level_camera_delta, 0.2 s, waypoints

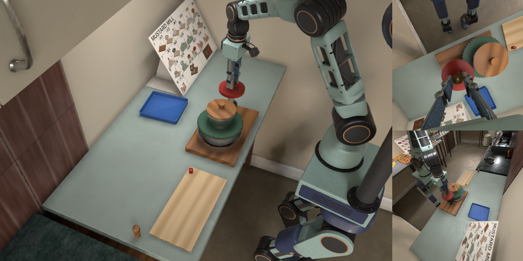R 139 848 1088, 0 100 1, -53 1 -85, 28. Base. Camera 1070, 0 72 70, 100 0 0

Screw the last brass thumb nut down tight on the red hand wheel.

R500500500500500500472 B500500500
